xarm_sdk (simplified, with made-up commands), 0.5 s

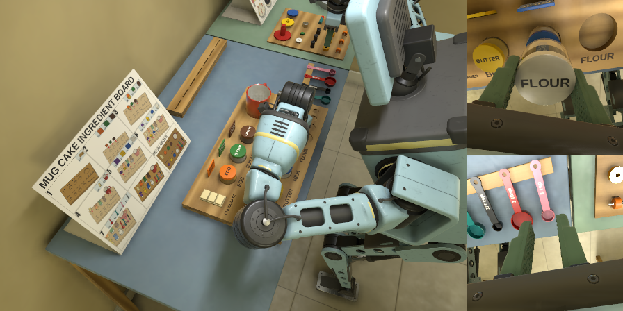R 368 -371 144, 1 0 -100, 6 -100 1, 26. L 363 143 128, -1 1 -100, -40 -92 0, 55. Base. Camera 277 747 941, 22 -54 -81, -93 -37 -1
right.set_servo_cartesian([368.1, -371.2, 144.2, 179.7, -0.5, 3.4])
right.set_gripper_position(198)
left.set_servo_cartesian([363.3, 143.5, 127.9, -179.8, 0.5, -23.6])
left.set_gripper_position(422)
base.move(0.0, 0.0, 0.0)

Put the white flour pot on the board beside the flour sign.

right.set_servo_cartesian([368.1, -371.2, 144.3, 179.7, -0.5, 3.4])
left.set_servo_cartesian([362.4, 64.8, 83.7, -180.3, 0.6, -17.2])
left.set_gripper_position(345)
base.move(0.2, 0.2, 0.0)
